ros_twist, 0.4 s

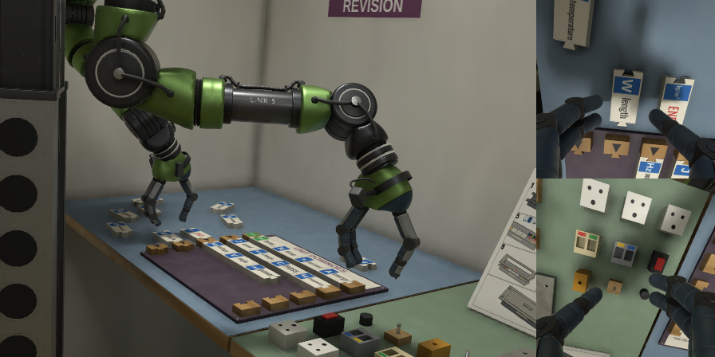R 429 -310 135, -1 0 -100, -68 73 1, 52, tips 0 -35 146, 12 34 147, -12 34 147. L 157 237 52, -1 0 -100, 92 40 0, 51, tips 0 35 145, 12 -33 146, -12 -34 146. Base. Camera 35 -1212 449, 23 95 -20, 97 -22 7

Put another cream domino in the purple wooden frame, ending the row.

right_twist: {linear: {x: -0.001, y: -0.001, z: 0.000}, angular: {x: 0.00, y: 0.00, z: 0.00}}
right_gripper: {position: 0.052}
right_thumb: {thumb_x: 0.000, thumb_y: 0.000, thumb_z: 0.000}
right_index: {index_x: 0.000, index_y: 0.000, index_z: 0.000}
right_middle: {middle_x: 0.000, middle_y: 0.000, middle_z: 0.000}
left_twist: {linear: {x: 0.000, y: -0.001, z: -0.001}, angular: {x: 0.00, y: 0.01, z: -0.01}}
left_gripper: {position: 0.052}
left_thumb: {thumb_x: 0.000, thumb_y: 0.000, thumb_z: 0.000}
left_index: {index_x: 0.000, index_y: 0.000, index_z: 0.000}
left_middle: {middle_x: 0.000, middle_y: 0.000, middle_z: 0.000}
cmd_vel: {linear: {x: 0.000, y: 0.000}, angular: {z: 0.000}}
